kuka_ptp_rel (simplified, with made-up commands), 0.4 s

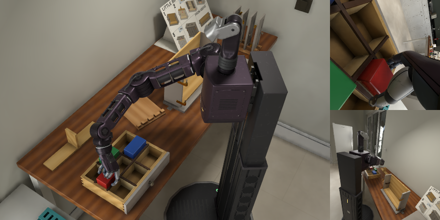R joints 69 -1 -90 53 106 -57 -107, 508 162 86, 37 24 -90, -76 64 -14, 66, tips 12 0 105, 20 81 105, 6 78 105, -8 34 51, -18 33 46. Torso joints 775. Base. Camera 345 1054 1396, -5 -69 -72, -100 5 2

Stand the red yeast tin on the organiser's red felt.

PTP_REL {A1 0.45, A2 0.25, A3 0.09, A4 0.75, A5 -0.06, A6 -0.20, A7 0.68}
GRIP(64.6)
SET_index({index_x 0.0, index_y -2.3, index_z 0.4})
SET_ring({ring_x 0.0, ring_y 1.2, ring_z 4.1})
SET_little({little_x -0.6, little_y 1.1, little_z 3.2})
